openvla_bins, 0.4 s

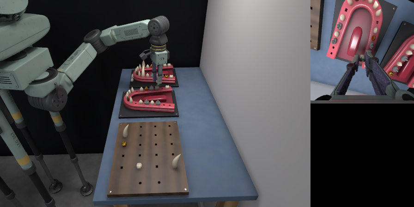R 15 -116 967, 1 81 59, -35 -55 76, 16. Camera 584, -1 -80 -59

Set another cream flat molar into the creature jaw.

141 124 150 129 150 145 0
